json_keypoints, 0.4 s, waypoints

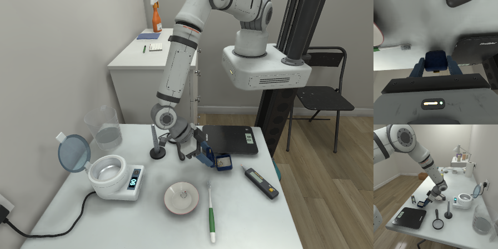R 328 467 61, -62 7 -78, -11 -99 0, 56. Camera 419 914 568, -4 -78 -63, -100 7 -3
{"arm": {"points": [401.9, 458.7, 155.0, 331.9, 504.9, 61.1, 323.4, 429.5, 61.1]}}

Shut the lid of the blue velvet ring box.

{"arm": {"points": [412.7, 457.9, 172.6, 366.2, 500.7, 63.9, 357.6, 426.4, 64.1]}}
